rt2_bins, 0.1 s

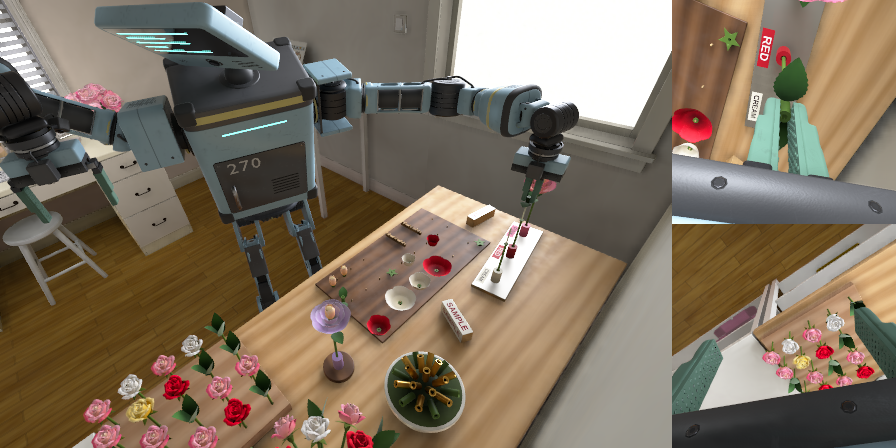R 320 -383 432, 0 0 -100, 0 100 0, 110. L 498 609 230, 0 0 -100, 88 48 1, 9. Base. Camera 1011 -84 780, -74 23 -63, 37 93 -9

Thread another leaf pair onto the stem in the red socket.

0 128 128 128 128 128 128 0 128 128 126 128 128 128 235 128 128 128
